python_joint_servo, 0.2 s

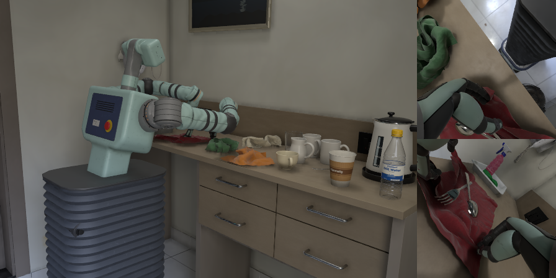R joints 88 25 -50 60 113 -81 -15, 625 40 858, 0 3 -100, 14 99 3, 0, tips 13 34 104, 18 41 105, 4 37 105. L joints 108 43 -80 101 140 -120 43, 455 101 901, -16 75 -64, -13 63 77, 40, tips 13 -13 105, 18 -66 105, 3 -66 105. Torso joints 146. Base. Camera -797 -1386 1259, 68 70 -20, 72 -70 2
right.servo_j([1.535, 0.441, -0.868, 1.048, 1.970, -1.413, -0.255])
right.gripper.move(0.000)
right.move_thumb(0.013, 0.034, 0.104)
right.move_index(0.018, 0.041, 0.105)
right.move_middle(0.004, 0.037, 0.105)
left.servo_j([1.887, 0.758, -1.397, 1.763, 2.441, -2.101, 0.751])
left.gripper.move(0.040)
left.move_thumb(0.013, -0.013, 0.105)
left.move_index(0.018, -0.066, 0.105)
left.move_middle(0.003, -0.066, 0.105)
torso.move(0.146)
base.move(0.000, 0.000, 0.000)

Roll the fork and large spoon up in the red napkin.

right.move_thumb(0.016, 0.059, 0.091)
right.move_index(0.016, 0.023, 0.096)
right.move_middle(0.004, 0.029, 0.100)
left.servo_j([1.892, 0.734, -1.400, 1.742, 2.440, -2.099, 0.753])
left.gripper.move(0.048)
left.move_thumb(0.013, -0.009, 0.105)
left.move_index(0.018, -0.069, 0.105)
left.move_middle(0.003, -0.069, 0.105)
